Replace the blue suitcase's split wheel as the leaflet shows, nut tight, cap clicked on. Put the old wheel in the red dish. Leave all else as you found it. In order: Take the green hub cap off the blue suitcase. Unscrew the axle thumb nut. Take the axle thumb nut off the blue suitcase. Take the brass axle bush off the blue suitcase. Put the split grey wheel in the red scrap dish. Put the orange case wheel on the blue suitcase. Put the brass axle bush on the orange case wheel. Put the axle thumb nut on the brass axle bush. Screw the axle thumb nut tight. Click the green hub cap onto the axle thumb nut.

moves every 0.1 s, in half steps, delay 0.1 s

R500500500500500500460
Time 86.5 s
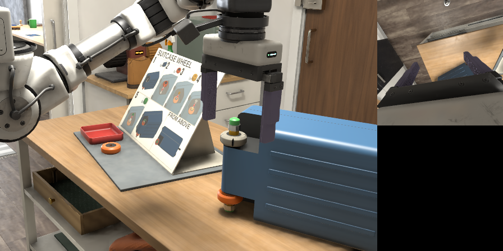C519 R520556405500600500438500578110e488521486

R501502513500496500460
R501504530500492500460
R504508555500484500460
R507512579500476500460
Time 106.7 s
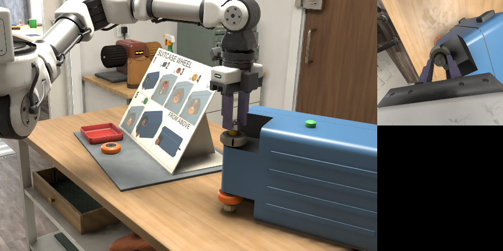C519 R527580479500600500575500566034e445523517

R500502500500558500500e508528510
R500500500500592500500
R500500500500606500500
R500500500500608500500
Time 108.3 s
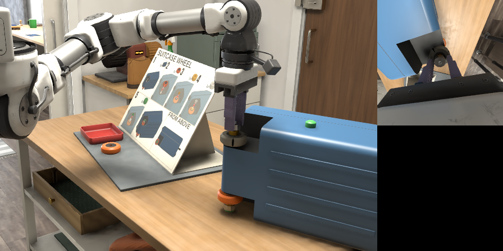C519 R527580479500600499431499427034e449538522

R500500500501608498500e501496498
R501500498501608498500e498490499
R500500500500606500500
R500500500500606500500e502506501
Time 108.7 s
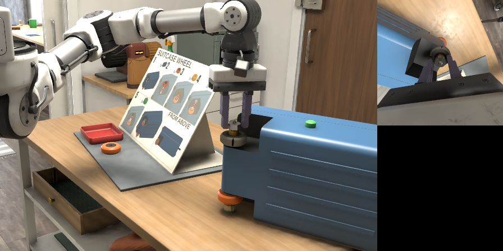C519 R527580479500600500400500500034e449538522

R500500500500608500500e498496499
R500500500501608498500
R500500500501608498500e498494499
R500500500500608500500e498492499
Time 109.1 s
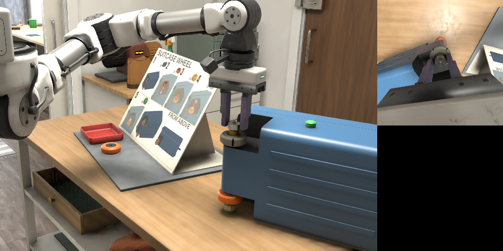C519 R528580479500600500431500573034e449538522

R499498502500608500500
R500500500500608500500
R500502500501606498500
R500500500500590500500
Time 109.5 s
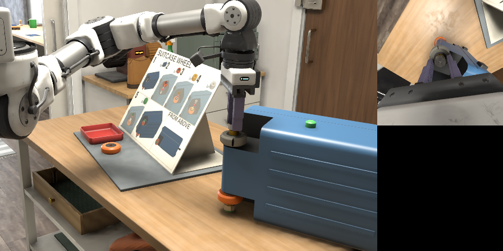C519 R527580479500600500506500600034e450542522

R500500500500550500500
hold
hold
R500500500500498500466
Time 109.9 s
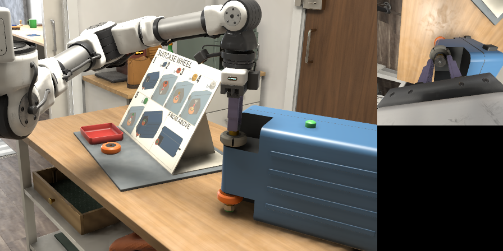C519 R527580479500600499527501596034e451544522

hold
R500500500500500500500
hold
hold
